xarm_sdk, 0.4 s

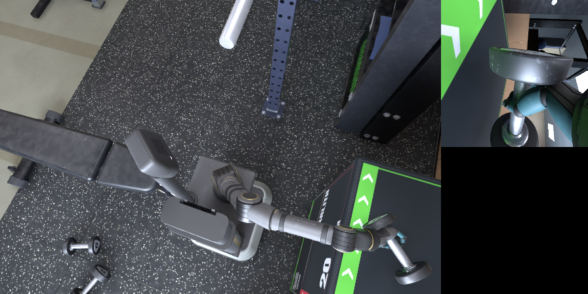R -20 -612 980, -26 -71 -65, 83 -50 22, 0, tips 20 32 102, 18 39 102, 4 46 102. Camera -210 -201 2013, 30 20 -93, 34 -94 -10
arm.set_servo_cartesian([-20.2, -612.1, 980.1, 161.4, 46.4, 45.2])
arm.set_gripper_position(0)
arm.move_thumb(20.3, 32.0, 102.4)
arm.move_index(17.6, 39.3, 102.3)
arm.move_middle(4.4, 45.6, 102.3)

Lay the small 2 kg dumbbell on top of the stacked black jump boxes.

arm.set_servo_cartesian([-30.9, -610.7, 978.2, 161.3, 47.0, 43.6])
arm.move_thumb(17.9, 59.1, 88.0)
arm.move_index(15.9, 26.3, 95.0)
arm.move_middle(4.2, 42.1, 100.3)
